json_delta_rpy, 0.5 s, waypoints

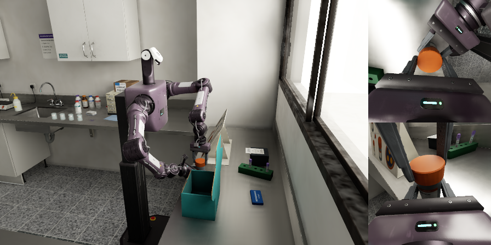R 388 -109 41, 66 69 -29, 73 -69 0, 54. L 386 -111 96, 0 1 -100, -99 16 0, 61. Base. Camera 637 -1452 837, -23 91 -34, 97 24 -3

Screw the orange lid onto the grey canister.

{"right": {"position": {"x": 0.7, "y": -0.1, "z": -0.4}, "rotation": {"roll": 0.0, "pitch": 0.2, "yaw": 0.2}, "grip": 0.40}, "left": {"position": {"x": -0.7, "y": 0.0, "z": -0.2}, "rotation": {"roll": 0.1, "pitch": 0.1, "yaw": -0.1}, "grip": 0.47}, "base": {"forward": 0.0, "left": -0.2, "turn_left": 0.0}}
